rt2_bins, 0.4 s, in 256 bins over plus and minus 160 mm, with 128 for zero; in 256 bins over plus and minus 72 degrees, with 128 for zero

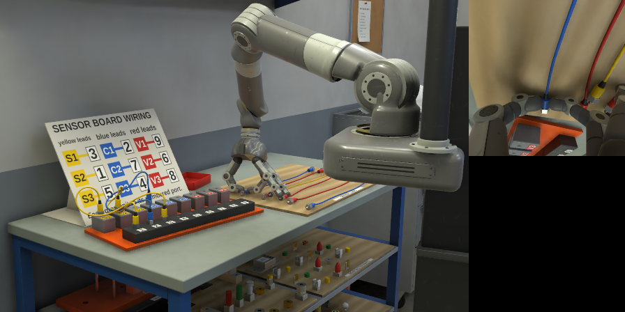R 524 -318 13, -3 26 -97, -100 0 4, 9, tips 0 -19 155, 30 123 158, 0 13 155, -30 121 161. Base. Camera -159 1385 506, 38 -90 -20, -92 -39 1

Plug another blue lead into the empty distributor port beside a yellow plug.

0 128 129 130 128 128 128 255 128 131 127 128 124 130 128 125 128 128 121 132 128 128 128
